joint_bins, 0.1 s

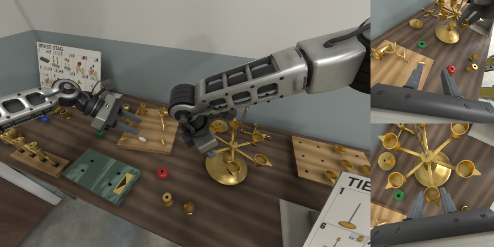R joints 102 2 -115 97 -91 84 155, 400 -21 149, 18 -32 -93, -88 -48 -1, 35. L joints 53 67 -64 96 -59 58 -69, 453 226 158, 14 -74 -66, -98 -19 0, 42. Torso joints 454. Base. Head 8 45. Camera 120 12 529, 70 10 -71, 14 -99 0

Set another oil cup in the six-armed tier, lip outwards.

129 131 128 137 127 128 133 58 128 128 128 128 128 128 128 96 128 128 128 128 128 128
